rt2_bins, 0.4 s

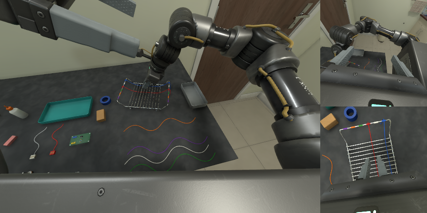R 528 66 892, 12 47 -87, 99 -9 9, 20. L 312 43 1207, 16 -88 -44, -99 -14 -9, 110. Camera 123 -1 1261, 59 -1 -81, -1 -100 0

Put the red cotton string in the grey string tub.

0 132 137 95 128 128 128 208 128 128 128 128 128 128 0
